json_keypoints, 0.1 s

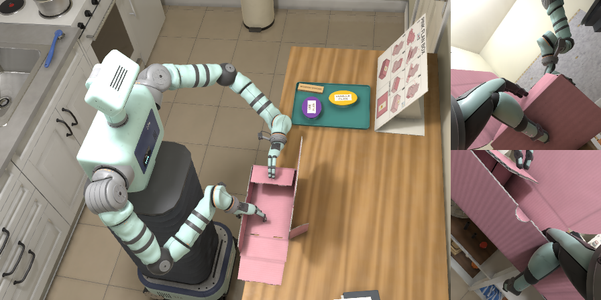R 409 -55 871, 6 0 -100, 100 8 6, 81, tips 14 -6 103, 18 89 104, 3 90 105. L 467 110 938, 4 -71 -70, -4 70 -71, 77, tips 13 8 104, 17 -77 107, 3 -86 105. Base. Camera 694 -820 2454, -23 54 -81, 97 21 -13
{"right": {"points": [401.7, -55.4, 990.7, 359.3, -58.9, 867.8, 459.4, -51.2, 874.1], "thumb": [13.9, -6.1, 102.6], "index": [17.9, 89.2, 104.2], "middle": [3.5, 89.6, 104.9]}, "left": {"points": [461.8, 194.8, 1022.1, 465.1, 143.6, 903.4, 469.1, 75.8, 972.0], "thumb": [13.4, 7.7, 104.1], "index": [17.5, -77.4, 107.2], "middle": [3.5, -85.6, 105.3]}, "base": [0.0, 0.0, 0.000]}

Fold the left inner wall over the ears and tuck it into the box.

{"right": {"points": [406.0, -56.2, 981.4, 363.9, -59.3, 860.7, 451.9, -52.8, 862.1], "thumb": [13.2, -6.3, 102.6], "index": [17.9, 89.0, 104.4], "middle": [3.3, 75.7, 107.3]}, "left": {"points": [467.1, 184.9, 1025.2, 468.0, 138.5, 907.4, 470.2, 76.8, 959.3], "thumb": [12.4, 0.1, 105.6], "index": [17.4, -80.7, 106.9], "middle": [3.4, -85.5, 105.1]}, "base": [0.1, 0.0, 0.000]}
